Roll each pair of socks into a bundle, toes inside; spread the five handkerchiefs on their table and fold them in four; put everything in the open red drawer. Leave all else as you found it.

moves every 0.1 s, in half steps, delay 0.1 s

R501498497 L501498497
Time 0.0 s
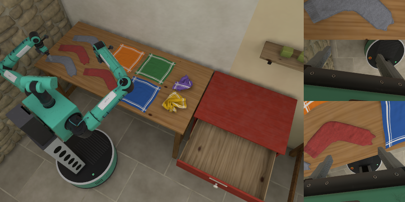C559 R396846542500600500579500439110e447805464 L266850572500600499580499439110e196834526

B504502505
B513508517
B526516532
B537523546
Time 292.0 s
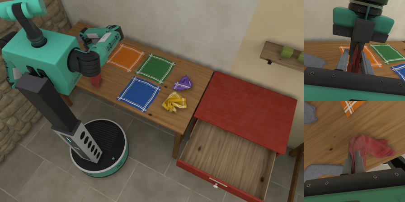C559 R361851583500600499565499424004e431758535 L357842579575516564565500424034e247814483

hold
L497498495
L493496490
L487494484
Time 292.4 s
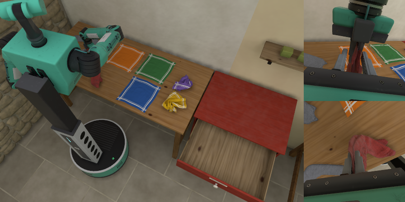C559 R362851583500600499565499424004e431758535 L357842579575516564565500424034e247814483

L479492477
L469492471
L465490466
L472490472
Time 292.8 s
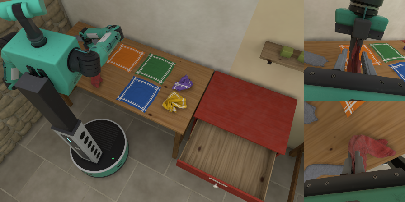C559 R361851583500600499565499424004e431758535 L352841574575516564565500424034e243812479

L487496484
R504498498
hold
hold
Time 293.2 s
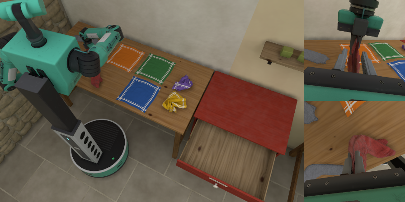C559 R362851583500600499566499424004e431758535 L348840571575516564565500424034e239809475

hold
L501498497499500503500
L501500497505500509500
L501500497532506531500
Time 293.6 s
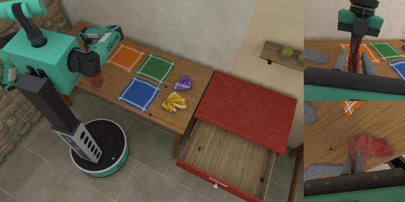C559 R362851583500600499565499424004e431758535 L348840571575517564565500424034e239809475

L501498497561514554500
L501498497576518565500
L501498497578518568500
L501498497578518568500
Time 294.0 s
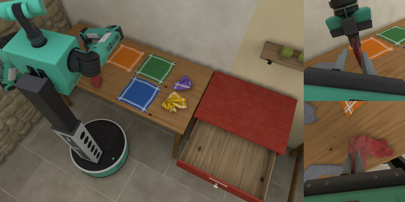C559 R362851583500600499565499424004e431758535 L348841571575518564553541426034e239809475

L501498497577518566500
L501498497577516566500
L501498497578516565500
L501498497579518567500
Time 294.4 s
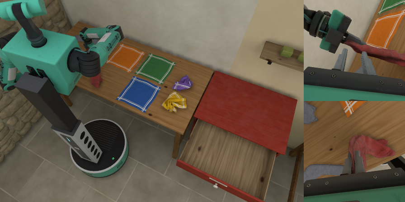C559 R362851583500600499565499424004e431758535 L348841571574519564502595470034e239809476

L501498497578518568500
L502496499577518566500
L502496499577518566500
L501498497577518566500
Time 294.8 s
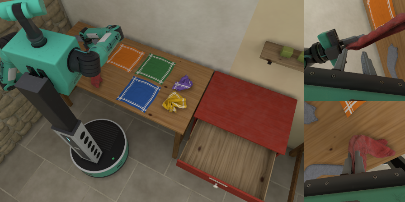C559 R362851583500600499565499424004e431758535 L348841571574519564459588522034e239809476

L501498497578518568500
L501498497578516568500e500500504
L501496497576516565500e500500504
L503498496567516556500e489494519
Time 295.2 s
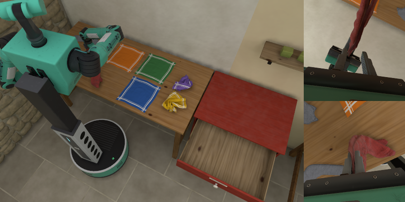C559 R362851583500600499565499424004e431758535 L347841571574519565433522571034e238808478

L501496497559514549500e493496517
L501498497552512545500e512508487
L501498497545510540500
L503498496541508535500e502500504
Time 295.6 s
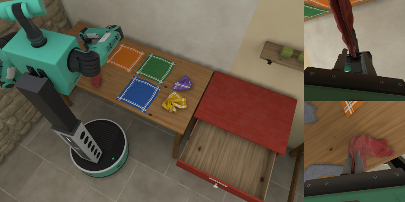C559 R362851583500600499565499424004e431758535 L347841571574518564443468575034e237808478

L503498496537508533500e503502501
L501498497537508533500
L501496497543510536500e505504497
L502496499547512539500e529516465
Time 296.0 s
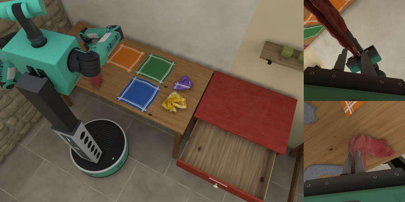C559 R362851583500600499565499424004e431758535 L348841571574518565464430561034e237808479

L501500497549510542500e527514468
L500500496557512550500
L501498497569516561500
L500498500577516566500
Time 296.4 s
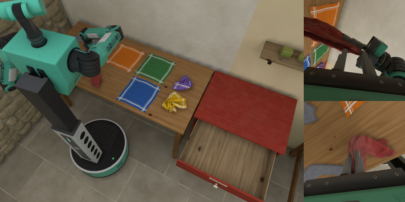C559 R362851583500600499565499424004e431758535 L348840571574518564497405530034e239809475

L501500497577516566500
L502498495577518566500
L502496495578518568500
L503496496578516568500
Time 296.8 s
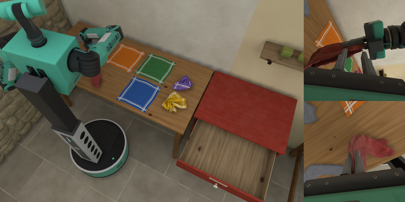C559 R362851583500600499565499424004e431758535 L348841571575518564545415471034e239809476

L503498496577516566500
L501498497555512546500
L501498497523506519500
hold
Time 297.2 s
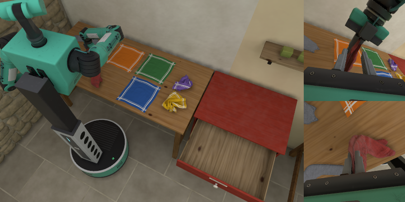C559 R362851583500600499565499424004e431758535 L348841571574518564566464434034e240809475

hold
hold
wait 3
L503498496
hold
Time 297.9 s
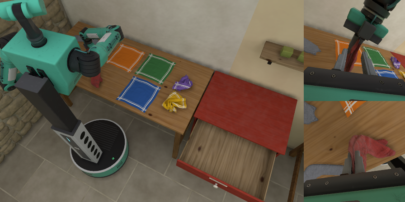C559 R362851583500600499565499424004e431758535 L348841571575518564566470431034e239809475

hold
L512500505
L521502514
L524504517
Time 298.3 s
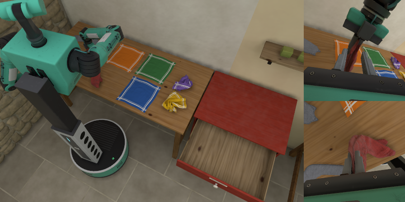C559 R362851583500600499565499424004e431758535 L349841572575518564566470431034e240810475

L524504517501500497500
L526504516
L523502515502500499500
L523504515
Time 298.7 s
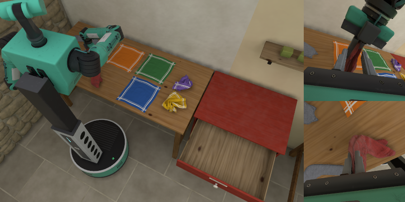C559 R362851583500600499565499424004e431758535 L355842576575517564566469431034e245813480

L522504513
L515500508
hold
hold
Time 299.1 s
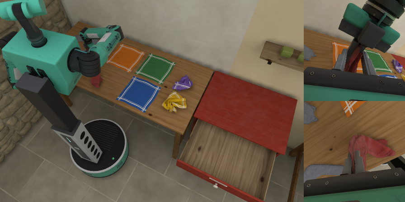C559 R362851583500600499565499424004e431758535 L358843579575516564566470431034e249815483

hold
hold
L501498497502500499492
hold
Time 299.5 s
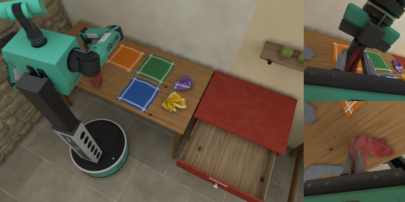C559 R362851583500600499565499424004e431758535 L358843579575516564566470431034e249815483

L501500497500500500500
hold
L501498497500500500491
hold
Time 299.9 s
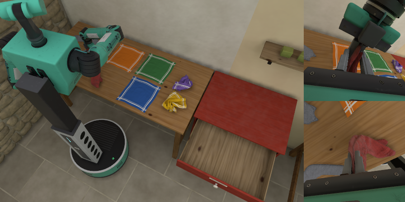C559 R362851583500600499565499424004e431758535 L358843579575516564566470431017e249815483

L503498496500500500492
hold
L501498497
L501498497500500500491
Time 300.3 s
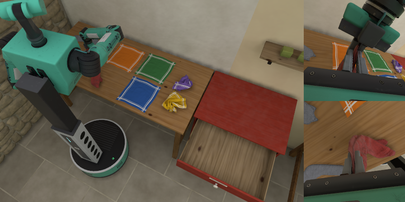C559 R362851583501600499565499424004e431758535 L358843579575516564566470431009e249815483

R501498497
hold
hold
hold
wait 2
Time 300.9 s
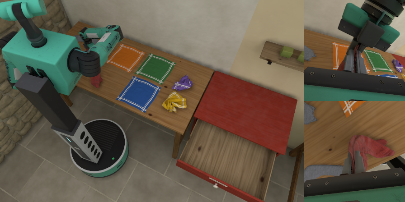C559 R362851583501600498565498424005e431758535 L358843579575516564566471431005e249815483

R501498497504500503510
hold
hold
hold
R501498497500500500515
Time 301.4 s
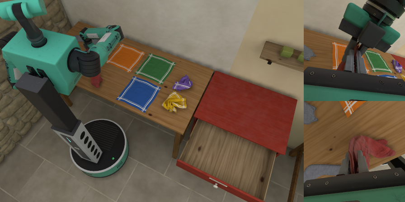C559 R362851583501600499565499424015e431758535 L358843579575516564566469431004e249815483

hold
R501498497500500500515
R501498497
R501496497501500502505
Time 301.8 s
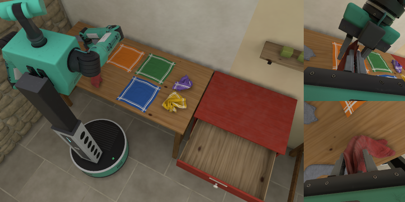C559 R362851583501600499565499424045e431758535 L358843579575516564566469431004e249815483

R504486500
R509474504500500500505
R511460508
R512452510500500500505
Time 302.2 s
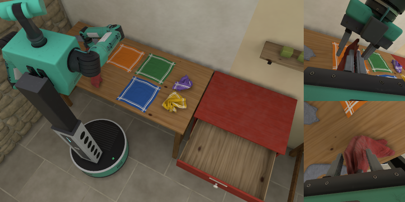C559 R362849584500600499565500424055e432757535 L358843579575516564566470431004e249815483

R513454509
R513466503501500502504
R514480497505502506500
R518494486509504513504
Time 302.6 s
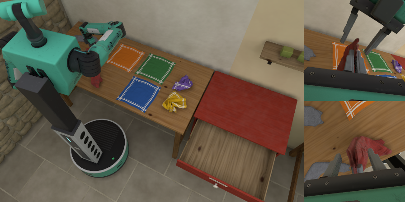C559 R365840586500600500565500424064e436751536 L358843579575516564566470431004e249815483

R527500477511504517500
R535502468512504519504
R541502461512504519500
R542504458512504519504
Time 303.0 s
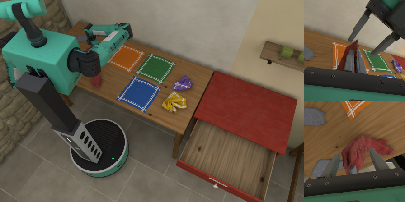C559 R370839582488599508563513423072e450752531 L358843579575516564566470431004e249815483

R542506458512504519500
R541506457512504519504
R535506459511504517500
R528508463511504517500
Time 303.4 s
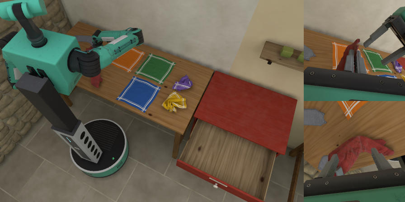C559 R379841574475595517557529423080e468754520 L358843579575516564566470431004e249815483

R519508468512504519500
R513510469513504520504
R510510470514504522500
R509512469514504522500
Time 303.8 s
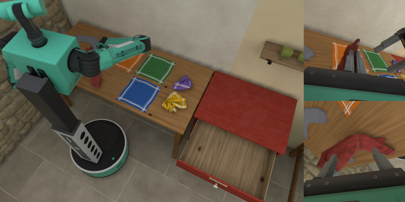C559 R384843567463589527550544425084e479759508 L358843579575516564566470431004e249815483

R507516465513504520500
R504518464513504520504
R502518465515504521500
R501522463515506521500
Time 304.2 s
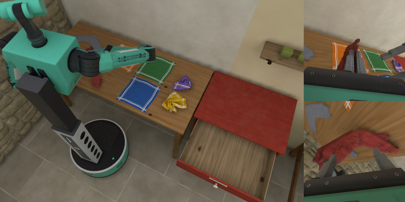C559 R386846560450579536539558429088e486768495 L358843579575516564566470431004e249815483

R501524462513506520500
R498524461513504520503 L499498498
R494526462514504522500e497556419
R492530462514504522500e488562412
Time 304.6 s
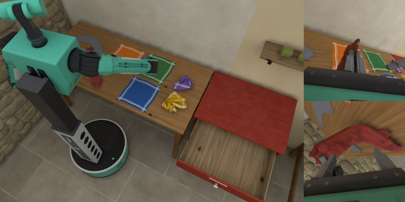C559 R386851553441567545528569433091e489779478 L358843579575516564566470431004e249815483

R491532460514506520500e482560413
R489532461514506520504e477554420
R486532460515504521500e474546432
R485532463513504520500
